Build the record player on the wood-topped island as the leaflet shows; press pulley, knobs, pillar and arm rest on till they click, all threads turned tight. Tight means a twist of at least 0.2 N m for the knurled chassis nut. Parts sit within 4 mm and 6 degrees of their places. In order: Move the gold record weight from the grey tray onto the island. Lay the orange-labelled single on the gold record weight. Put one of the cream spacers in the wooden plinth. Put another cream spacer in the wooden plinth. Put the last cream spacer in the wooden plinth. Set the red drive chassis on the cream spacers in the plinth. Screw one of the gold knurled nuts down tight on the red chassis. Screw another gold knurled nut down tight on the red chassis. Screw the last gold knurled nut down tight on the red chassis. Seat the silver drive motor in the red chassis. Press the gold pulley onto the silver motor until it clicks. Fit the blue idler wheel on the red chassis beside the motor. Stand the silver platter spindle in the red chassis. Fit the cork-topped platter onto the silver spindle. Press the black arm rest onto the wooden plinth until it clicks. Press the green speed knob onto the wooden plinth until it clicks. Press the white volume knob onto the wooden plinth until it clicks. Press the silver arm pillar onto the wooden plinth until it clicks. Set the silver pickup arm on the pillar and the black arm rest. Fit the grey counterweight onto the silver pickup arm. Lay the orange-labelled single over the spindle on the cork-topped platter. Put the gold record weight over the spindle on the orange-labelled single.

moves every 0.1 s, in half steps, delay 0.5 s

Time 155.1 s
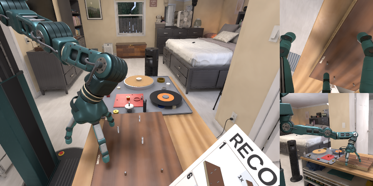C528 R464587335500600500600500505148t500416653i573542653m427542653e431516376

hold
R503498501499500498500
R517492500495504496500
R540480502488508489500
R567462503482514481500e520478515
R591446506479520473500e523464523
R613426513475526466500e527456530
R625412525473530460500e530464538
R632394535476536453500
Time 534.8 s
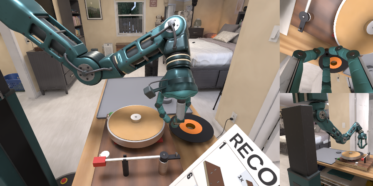C528 R524568331500600501499499600014t500486652i513508652m486508652e463535357

hold
R500500500
hold
hold
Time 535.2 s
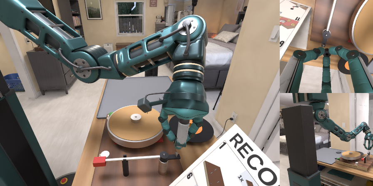C528 R523569314500600501522499598014t500486652i513508652m486508652e466530348

R498502501
R498506501
R498510501
R499512498
R499512498
R499512498
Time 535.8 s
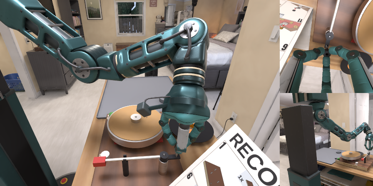C528 R523569313500600500523500597014t500486652i513508652m486508652e466529348

R500512500
R500512500
R500512500
R500512500
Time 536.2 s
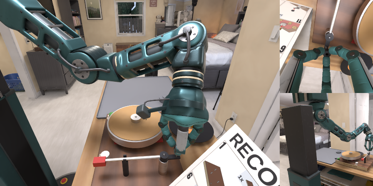C528 R522571313500600500523500597014t500486652i513508652m486508652e465530348

R500512500
R500512500
R500512500
hold
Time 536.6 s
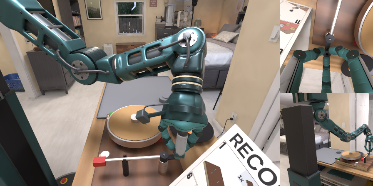C528 R522574313500600500523500597014t500486652i513508652m486508652e465531348

hold
Rt500507497i489495495m510495495
Ri490495495m510495495
Rt500503499i496498498m504498498
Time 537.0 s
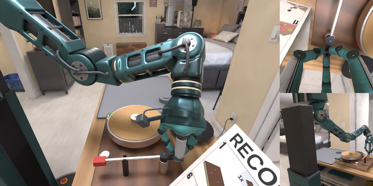C528 R522576313500600500523500597014t500486652i513508652m486508652e464531348

R500502500500502500500t500499500i501500500m499500500
Rt500499500i501501500
R500500500500500500500t500498500i502501500m499501500
R501480502500498500500t500498500i502501500m498501500
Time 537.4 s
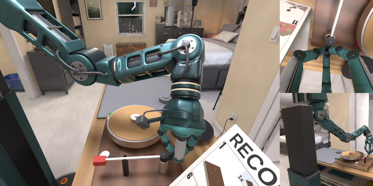C528 R522577313500600500523500597013t500487652i513508652m486508652e464531348

R502454503500496500500t500495500i504502500m496502500
R507446510500490500500t500494500i504502500m495503500
R511456519500484500500t500494500m497502500
R521480539500470500500i502501500
